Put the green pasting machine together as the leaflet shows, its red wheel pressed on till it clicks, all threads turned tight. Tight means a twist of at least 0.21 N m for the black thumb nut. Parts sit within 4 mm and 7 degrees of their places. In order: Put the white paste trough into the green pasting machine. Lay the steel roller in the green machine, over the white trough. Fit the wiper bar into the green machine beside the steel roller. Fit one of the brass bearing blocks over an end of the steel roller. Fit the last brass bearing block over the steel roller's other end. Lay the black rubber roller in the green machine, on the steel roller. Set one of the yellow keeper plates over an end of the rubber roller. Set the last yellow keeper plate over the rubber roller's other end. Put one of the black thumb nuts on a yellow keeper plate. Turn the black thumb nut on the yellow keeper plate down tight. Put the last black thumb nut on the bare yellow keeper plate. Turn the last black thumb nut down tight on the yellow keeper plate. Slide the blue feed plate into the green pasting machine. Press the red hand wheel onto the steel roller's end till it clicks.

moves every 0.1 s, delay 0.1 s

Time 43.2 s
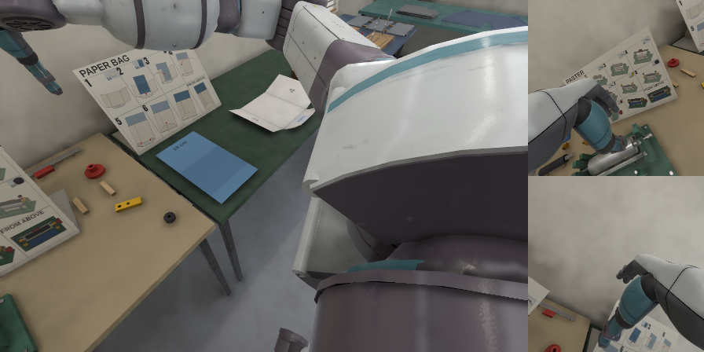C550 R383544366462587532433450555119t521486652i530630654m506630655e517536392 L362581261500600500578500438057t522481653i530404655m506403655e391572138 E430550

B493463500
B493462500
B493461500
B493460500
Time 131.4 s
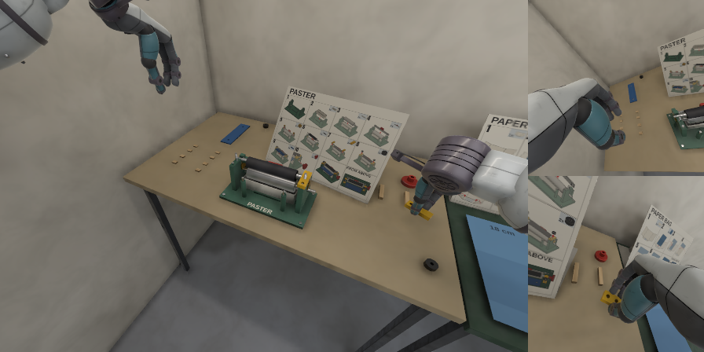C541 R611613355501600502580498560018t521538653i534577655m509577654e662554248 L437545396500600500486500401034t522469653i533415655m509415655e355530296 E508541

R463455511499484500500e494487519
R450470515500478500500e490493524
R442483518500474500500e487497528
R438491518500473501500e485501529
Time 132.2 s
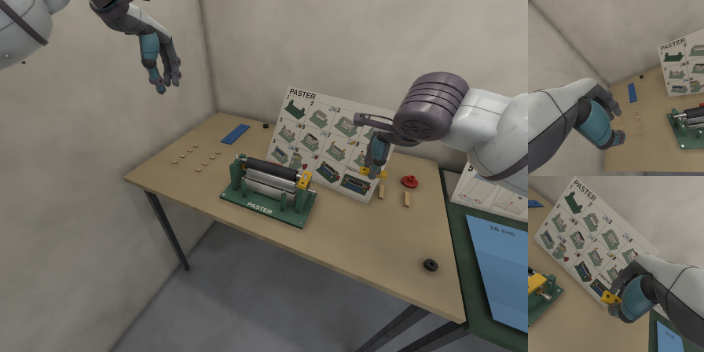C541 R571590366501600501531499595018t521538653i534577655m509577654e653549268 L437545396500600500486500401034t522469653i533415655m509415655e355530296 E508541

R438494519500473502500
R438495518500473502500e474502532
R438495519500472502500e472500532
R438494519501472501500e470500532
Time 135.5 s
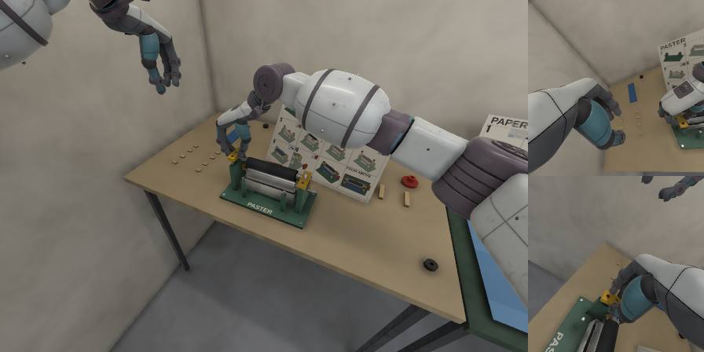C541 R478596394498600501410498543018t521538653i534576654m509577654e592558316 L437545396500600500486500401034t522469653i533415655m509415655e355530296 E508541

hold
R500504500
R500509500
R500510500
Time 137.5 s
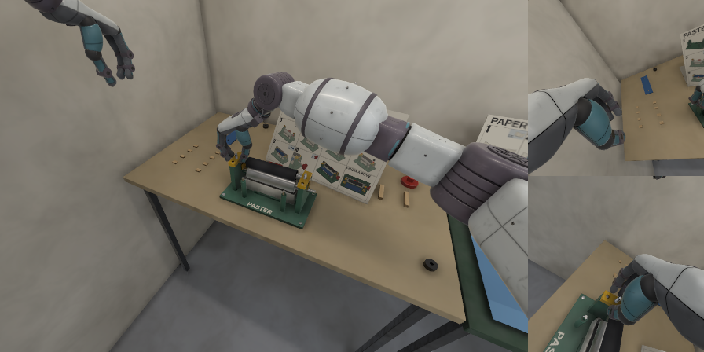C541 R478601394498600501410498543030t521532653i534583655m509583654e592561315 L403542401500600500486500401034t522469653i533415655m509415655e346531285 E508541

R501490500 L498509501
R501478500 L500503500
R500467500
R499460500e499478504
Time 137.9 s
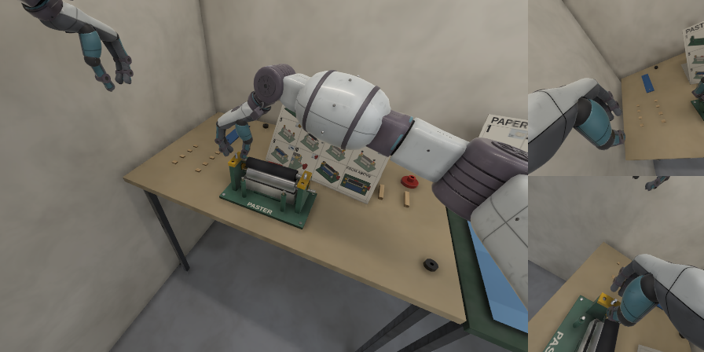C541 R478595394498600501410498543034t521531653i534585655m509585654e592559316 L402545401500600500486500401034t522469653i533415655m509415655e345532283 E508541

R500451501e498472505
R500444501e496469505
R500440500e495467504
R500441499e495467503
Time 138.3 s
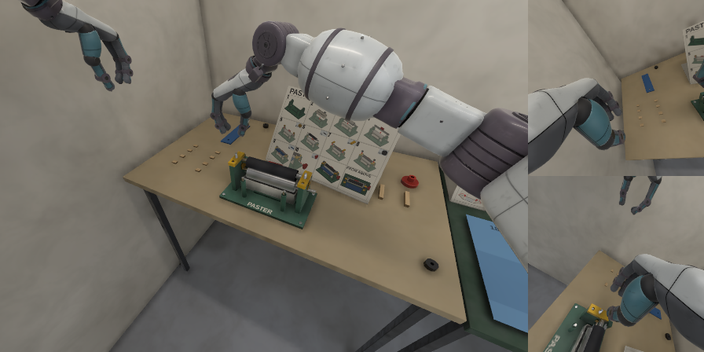C541 R478573394498600501410498543034t521531653i534585655m509585654e591547317 L402545401500600500486500401034t522469653i533415655m509415655e345532283 E508541

R501450498e496472502
R502464497
R502488498
R501508500
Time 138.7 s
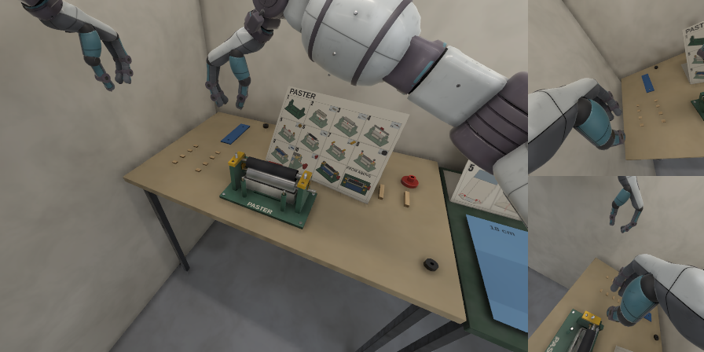C541 R478554393498600501410498543034t521531653i534585655m509585654e590536319 L402545401500600500486500401034t522469653i533415655m509415655e345532283 E508541

R500513501
hold
hold
R500500499
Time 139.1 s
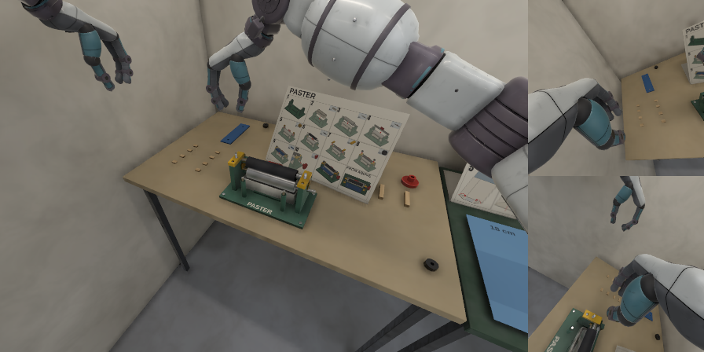C541 R478557393498600501410498543034t521531653i534585655m509585654e590537318 L402545401500600500486500401034t522469653i533415655m509415655e345532283 E508541

hold
hold
B500501498
L500500500 B501504491
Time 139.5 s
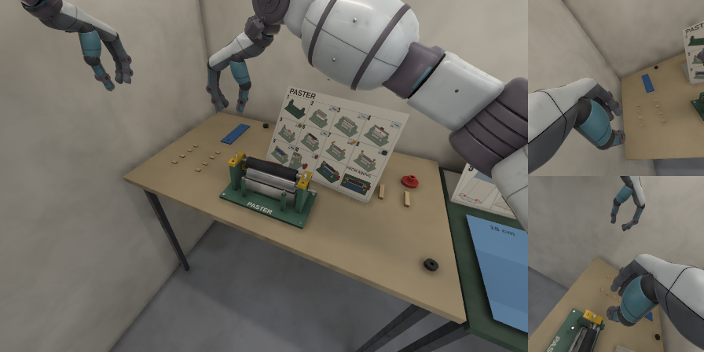C541 R478557393498600501410498543034t521531653i534585655m509585654e590537318 L402545401500600500486500401034t522469653i533415655m509415655e345532283 E508541

B502508481
B502512470
B503515460
B504519452
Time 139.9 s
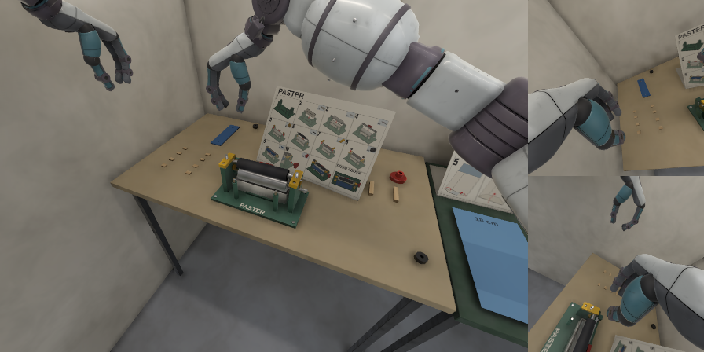C541 R479557393498600501410498543034t521531653i534585655m509585654e589537320 L402545401500600500486500401034t522469653i533415655m509415655e345532281 E508541

B505522444
B506525437
B507527430
B508529425
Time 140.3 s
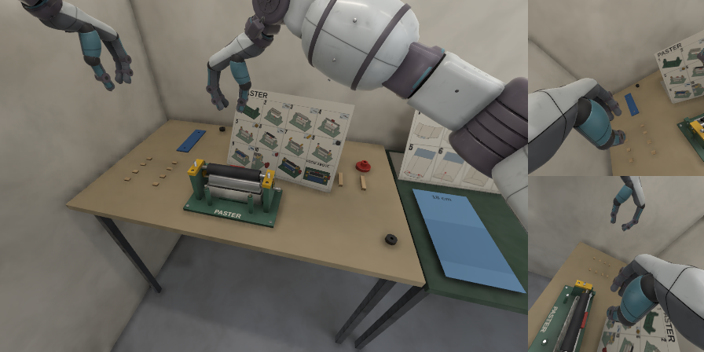C541 R479557393498600501410498543034t521531653i534585655m509585654e588537320 L402545401500600500486500401034t522469653i533415655m509415655e344532279 E508541

B508530422
B508531420
B508532419
B508532419
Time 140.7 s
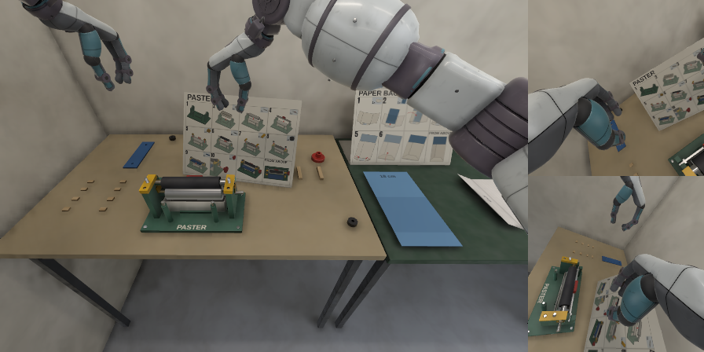C541 R479557393498600501410498543034t521531653i534585655m509585654e588537320 L402545401500600500486500401034t522469653i533415655m509415655e344532278 E508541

B508531421
B508529424
B507528428
B506526433
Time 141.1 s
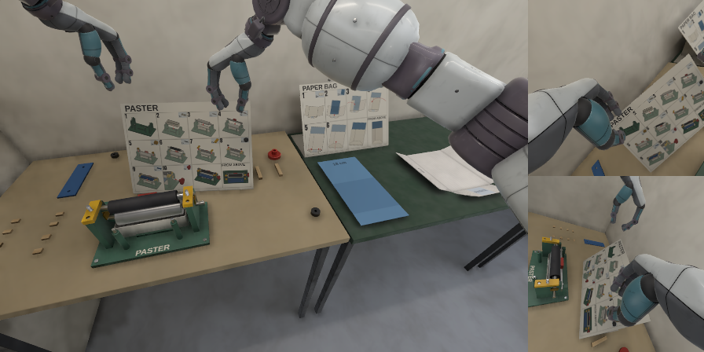C541 R479557393498600501410498543034t521531653i534585655m509585654e588537320 L402545401500600500486500401034t522469653i533415655m509415655e345532279 E508541

B505523439
B505520447
B504517456
B503514466
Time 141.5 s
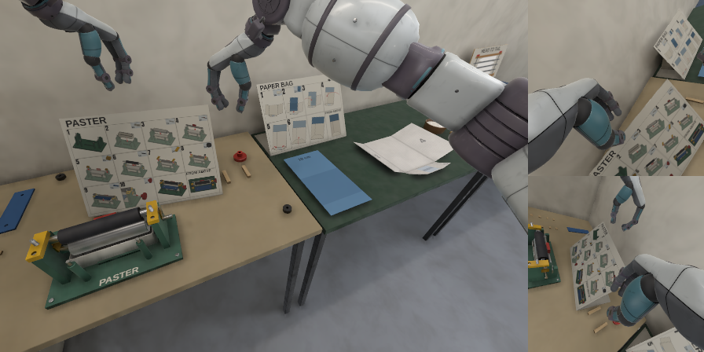C541 R479557393498600501410498543034t521531653i534585655m509585654e589537319 L402545401500600500486500401034t522469653i533415655m509415655e345532281 E508541

B502510475
R499499499500500500500 B501506485
R500499499
hold
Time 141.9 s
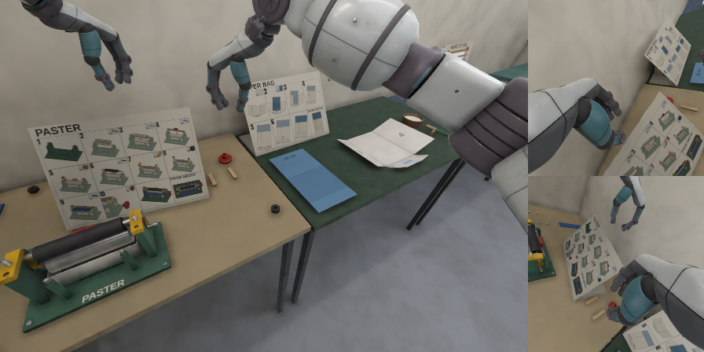C541 R478557393498600501410498543034t521531653i534585655m509585654e590537318 L402545401500600500486500401034t522469653i533415655m509415655e345532283 E508541

hold
hold
hold
E504500
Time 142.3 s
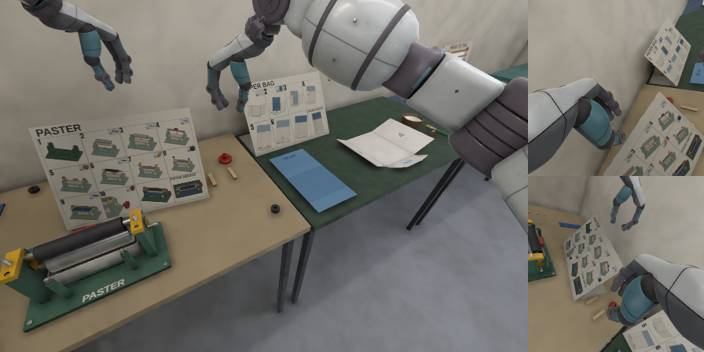C541 R478557393498600501410498543034t521531653i534585655m509585654e590537318 L402545401500600500486500401034t522469653i533415655m509415655e345532283 E508541

E523502
E555505
E588509
E611512
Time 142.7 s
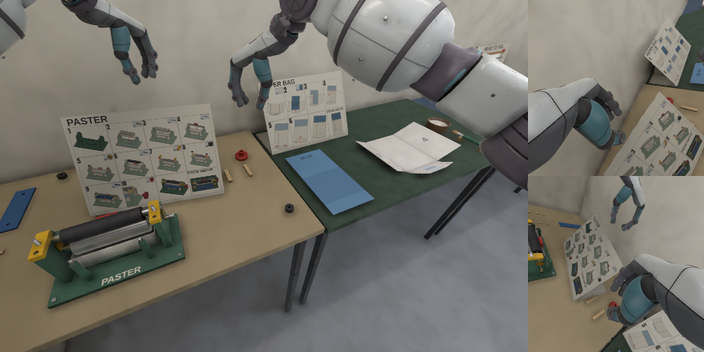C542 R499557394498600501416498554034t521531653i534585655m509585654e601537306 L425545412500600500473500404034t522469653i533415655m509415655e353532303 E515542

E615512
E600511
E569507
hold
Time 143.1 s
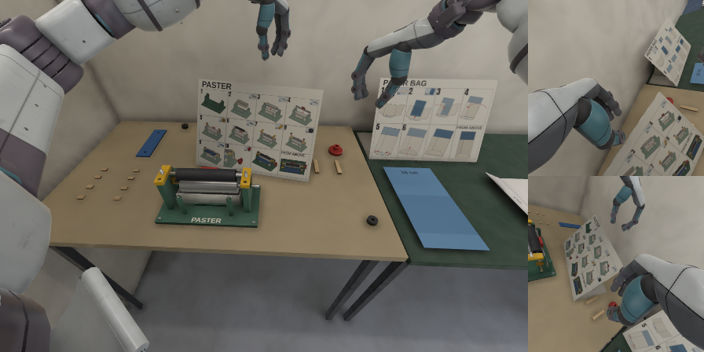C545 R573556379498600502449498586034t521531653i534585655m509585654e625536255 L514544428500600500433500425034t522469653i533415655m509415655e402531362 E542545

hold
hold
hold
hold
hold
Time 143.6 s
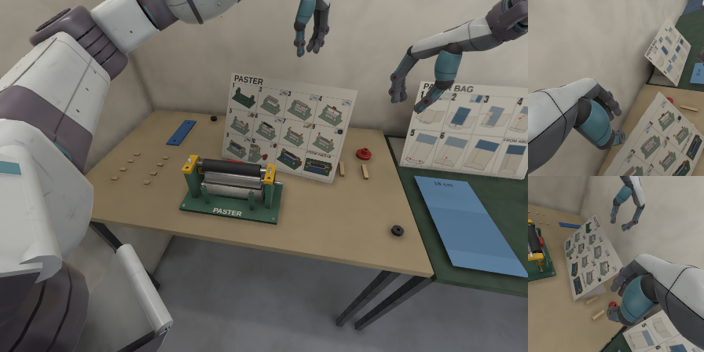C545 R586556372499600502456498590034t521531653i534585655m509585654e626536244 L531544426500600500427500432034t522469653i533415655m509415655e413531370 E547545

L490502506500502500500
L478504513501503500500t500503500i500496500m500496500
L464507522501505500500t500507500i500493500m500493500
L454509527501507501500i500493500m500493500
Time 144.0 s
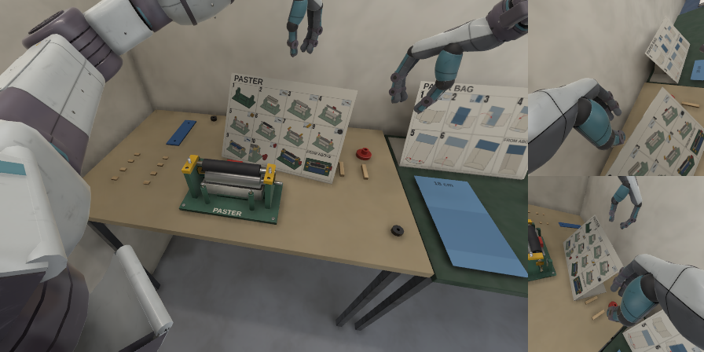C545 R586556372499600502456498590034t521531653i534585655m509585654e626536244 L525545430500600501425501434037t522471653i534414655m509414655e410531369 E547545

L448510531502508501500
L447511532502508501500
L446511533502508501500e476500489
L446510533502509501500
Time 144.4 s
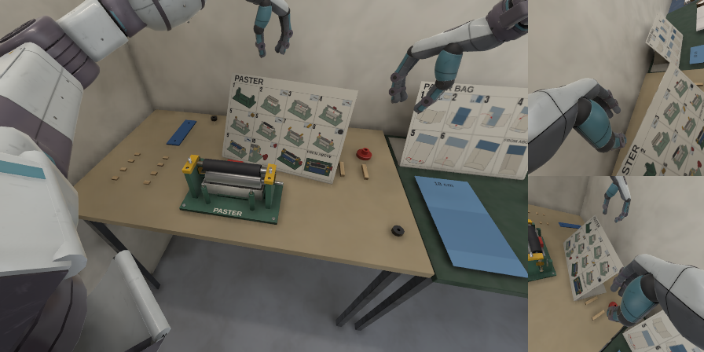C545 R586556372499600502456498590034t521531653i534585655m509585654e626536244 L503549443499600504418501443048t522476653i534408655m509408655e399534364 E547545

L445510533502509501500
L446512533502508501500
L445511533502508501500
L446511533502508501500
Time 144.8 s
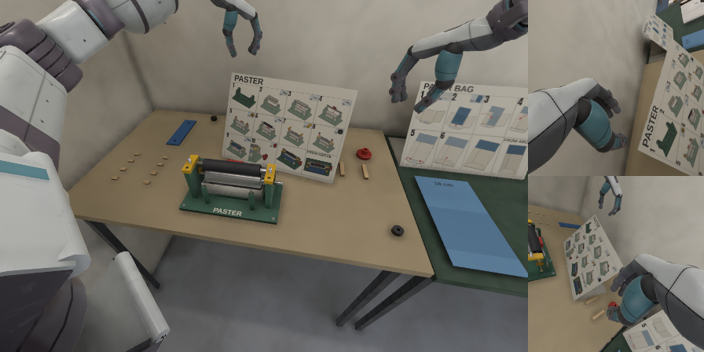C545 R586556372499600502456498590034t521531653i534585655m509585654e626536244 L479554457499600507411502455048t522476653i534408655m509408655e392534360 E547545

L446511532502508501500
L447512532502508501500e505499503
L449517531502508502500e510498505
L453523529502508502500e513499506
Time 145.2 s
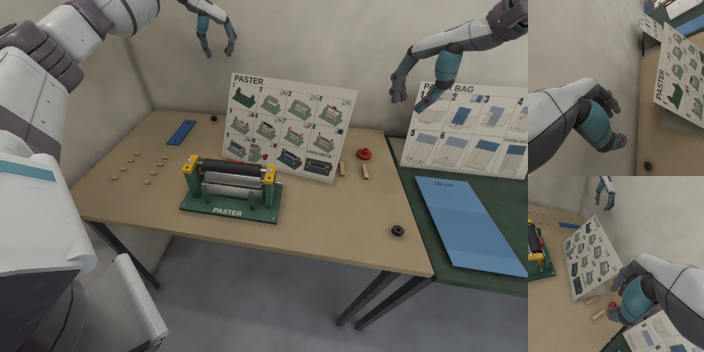C545 R586556372499600502456498590034t521531653i534585655m509585654e626536244 L456558471500600510406503466048t522476653i534408655m509408655e393535361 E547545

L463532522502506502500e511504506
L474537516502504501500e506507503
L485542509501502501500
L492544505
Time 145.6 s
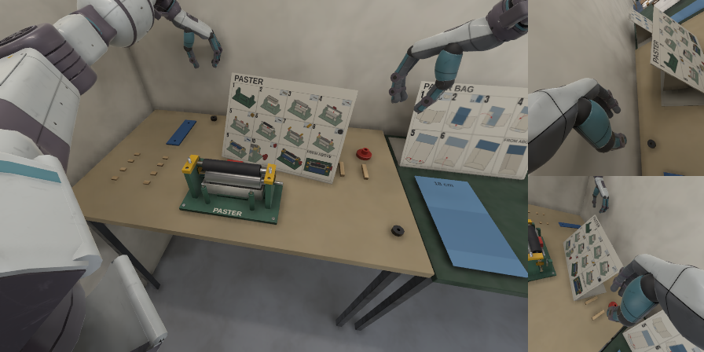C545 R586556372499600502456498590034t521531653i534585655m509585654e626536244 L442573480500599512403503474048t522476653i534408655m509408655e397536363 E547545

L497546502
L499546500
L500546499
L500546499
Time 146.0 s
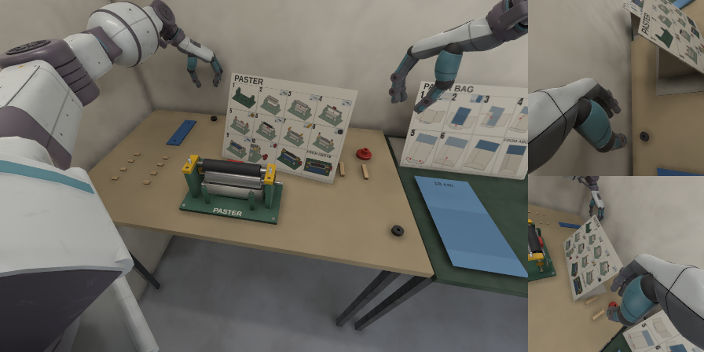C545 R586556372499600502456498590034t521531653i534585655m509585654e626536244 L440592481499599512403502474048t522476653i534408655m509408655e396541363 E547545

L499546500
L500544500
L500536500e504507502
L500526499
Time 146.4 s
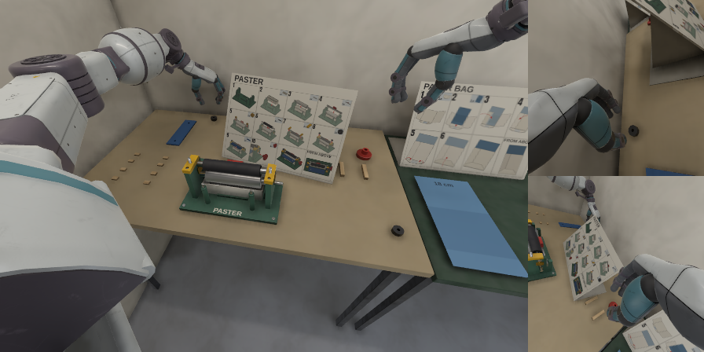C545 R586556372499600502456498590034t521531653i534585655m509585654e626536244 L440611481499599512403502474048t522476653i534408655m509408655e397547363 E547545

L500513500
hold
hold
hold
hold
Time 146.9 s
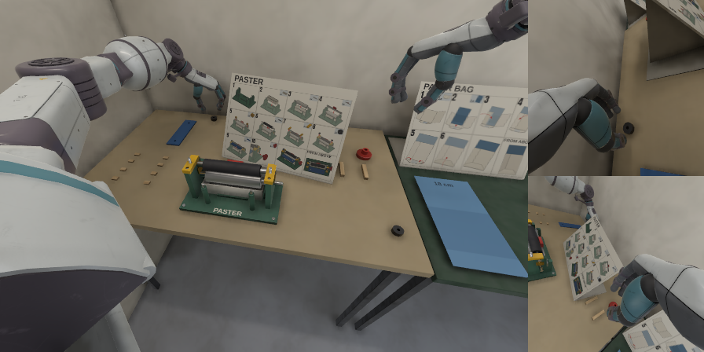C545 R586556372499600502456498590034t521531653i534585655m509585654e626536244 L440616481499599512403502474048t522476653i534408655m509408655e398548363 E547545

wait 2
L500510499
L500521498
L500527498
L500525498
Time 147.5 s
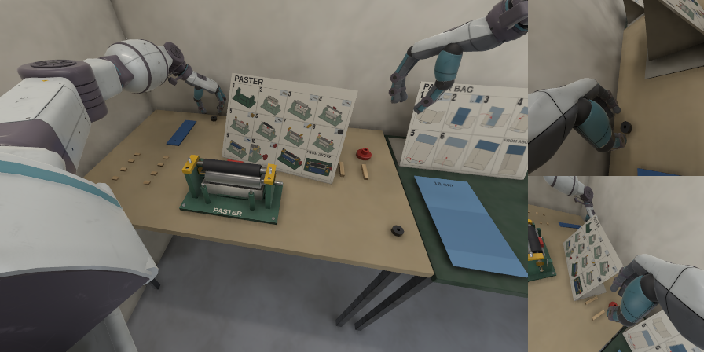C545 R586556372499600502456498590034t521531653i534585655m509585654e626536244 L440621480499599512403502474048t522476653i534408655m509408655e398549363 E547545

L499519498
L499512499
L500506500
hold
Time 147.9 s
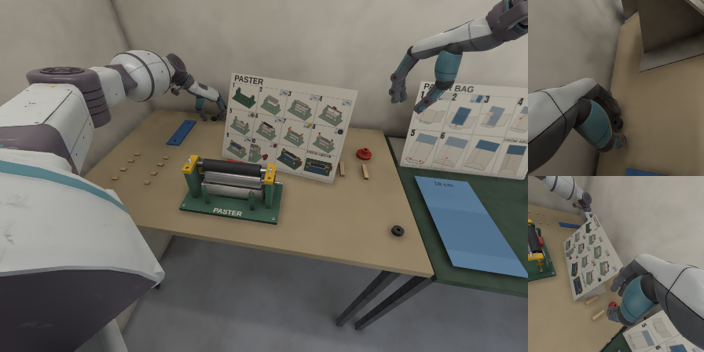C545 R586556372499600502456498590034t521531653i534585655m509585654e626536244 L440629480499599512403502474048t522476653i534408655m509408655e399552363 E547545

hold
hold
Lt500495500i500504500m500504500
Lt500493500i500506500m500506500
hold
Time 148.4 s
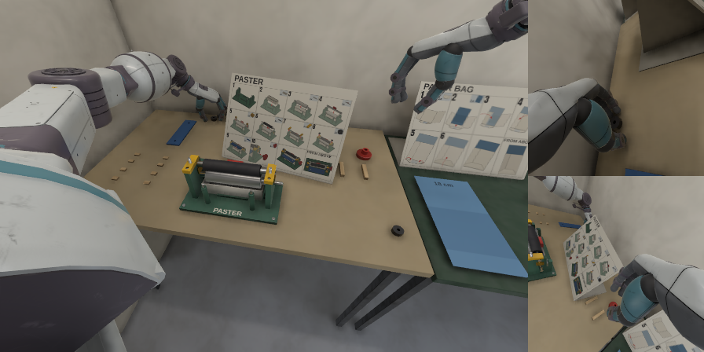C545 R586556372499600502456498590034t521531653i534585655m509585654e626536244 L440629480499599512403502474044t522474653i534409655m509410655e400553363 E547545

Lt500495500i500506500m500506500
Lt500496500i500506500m500506500
Lt500496500i500506500m500506500
Lt500495500i500506500m500506500
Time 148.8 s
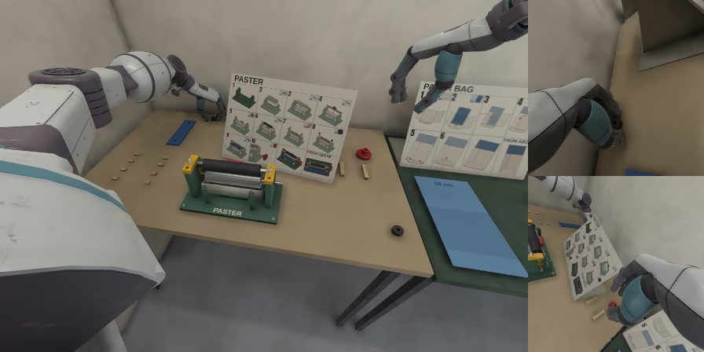C545 R586556372499600502456498590034t521531653i534585655m509585654e626536244 L440629480499599512403502474031t522468654i534417655m509417655e400553363 E547545

Lt499495500i500506500m500506500
Lt499495500i500507500m500506500
Lt499500499i500507499m500501499
Li500507500
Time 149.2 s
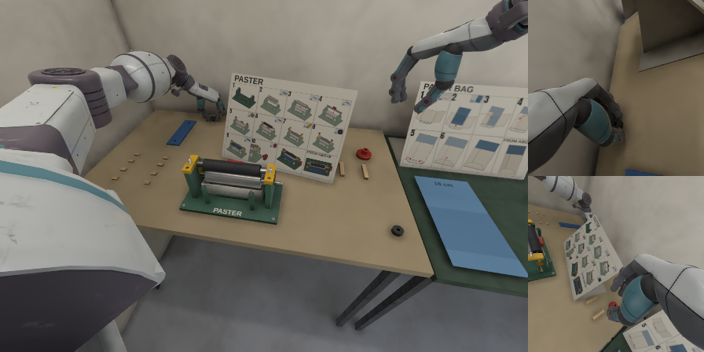C545 R586556372499600502456498590034t521531653i534585655m509585654e626536244 L440629480499599512403502474022t522465654i534423655m509422656e399553363 E547545

Lt500493498i500503499m500505498
Lt502482496i499505498m500509497
Lt503474493i498509496m499513496
Lt503473492i498511496m499513495
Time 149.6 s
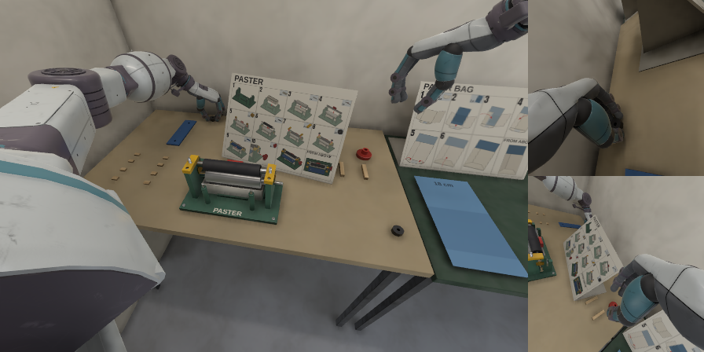C545 R586556372499600502456498590034t521531653i534585655m509585654e626536244 L440629480499599512403502474020t521464653i534425655m510422655e399553363 E547545

Lm499514494
L500501500t502475492e500508500
Le500513499
hold
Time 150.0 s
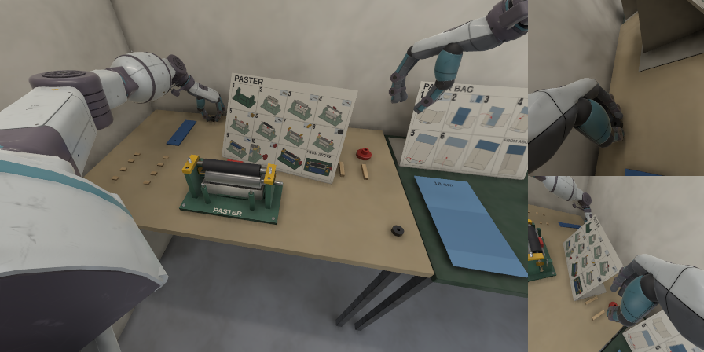C545 R586556372499600502456498590034t521531653i534585655m509585654e626536244 L440629480499599512403502474019t522463653i534426655m510423655e399554363 E547545

Le501510499
hold
L499502500e501511500
Le501513499
